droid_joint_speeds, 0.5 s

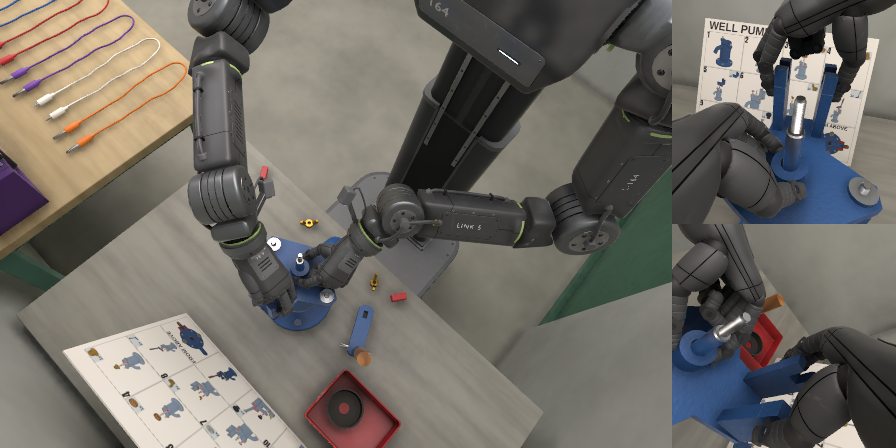R joints 46 24 -63 84 68 -56 -48, 519 -4 258, 19 -1 -98, 1 100 -1, 54, tips 12 7 104, 19 74 105, 5 74 106, -9 36 47, -18 35 43. L joints 2 18 -48 106 -23 -52 106, 444 -2 216, 33 -61 -72, -88 -48 2, 13, tips 12 -23 104, 12 -60 105, 5 -37 53, -9 -36 47, -18 -35 43. Torso joints 902. Base. Camera 616 144 962, -34 -20 -92, -68 73 9

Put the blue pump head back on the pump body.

[0.00, 0.00, 0.00, -0.01, 0.00, 0.00, -0.01, 0.14, -0.002, -0.050, 0.000, 0.001, 0.036, 0.000, 0.000, 0.036, 0.001, 0.001, -0.002, 0.005, -0.001, -0.002, 0.002, 0.00, 0.00, 0.00, 0.00, 0.00, 0.00, 0.00, 0.67, -0.003, 0.052, 0.009, -0.004, -0.051, 0.007, 0.000, 0.001, 0.006, 0.001, 0.000, 0.005, -0.001, 0.002, 0.002, 0.000, 0.000, 0.000, 0.000]
